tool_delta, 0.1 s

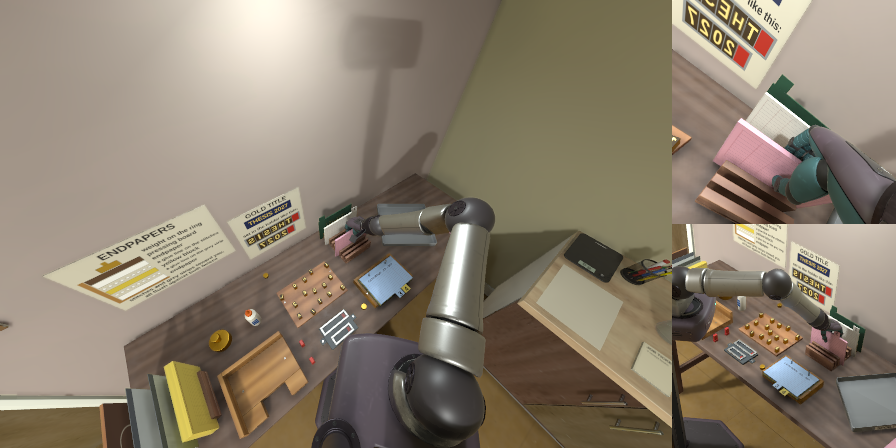R 74 862 601, -5 100 6, -60 -8 79, 14, tips 15 33 125, 21 62 126, 4 62 125, -13 62 122, -27 64 109. Base. Camera 974, 0 79 61, 100 0 0

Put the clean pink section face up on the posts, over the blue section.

R501500500500500500489t500506500i500494500m500495500r500495500l500495500 B500500500
